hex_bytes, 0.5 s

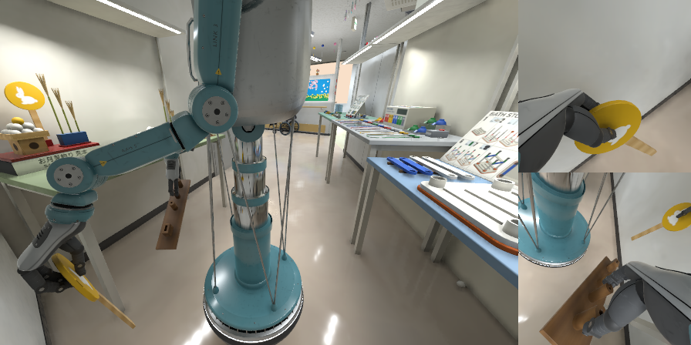R -392 374 801, -17 90 41, 11 43 -90, 78, tips 15 3 125, 22 97 127, 5 96 126. L -394 339 287, 9 98 17, 56 -19 80, 3, tips 16 -37 125, 22 -55 126, 4 -56 125. Base. Camera 1036, -1 37 93, 100 1 0

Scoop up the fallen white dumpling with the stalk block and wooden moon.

7B979675B7FD82984B57A800800800800800800800800800800800800800800800FFF800800800800800800800800800800800800
